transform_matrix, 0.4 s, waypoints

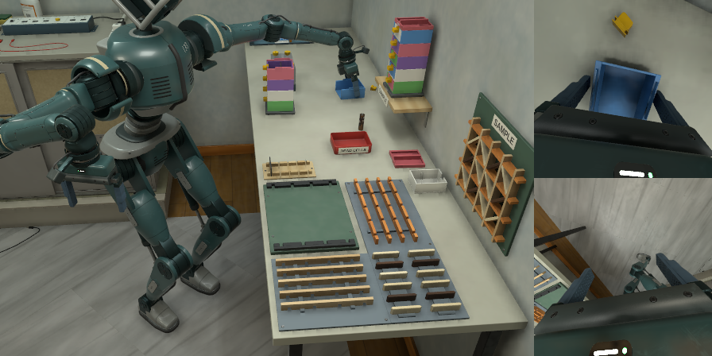R 343 -488 246, 0 0 -100, -90 -43 -1, 110. L 349 779 30, 18 18 -97, 70 -71 0, 108. Base. Camera 1183 -986 960, -48 65 -59, 81 58 -1
right matrix: 0.428 -0.904 0.005 0.343 -0.904 -0.428 0.004 -0.488 -0.001 -0.006 -1.000 0.246; gripper: 0.110
left matrix: 0.688 0.702 0.184 0.349 0.680 -0.712 0.176 0.779 0.254 0.004 -0.967 0.030; gripper: 0.108
base: 0.000 0.000 0.000

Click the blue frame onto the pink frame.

left matrix: 0.689 0.702 0.180 0.349 0.679 -0.712 0.178 0.779 0.253 0.000 -0.967 0.028
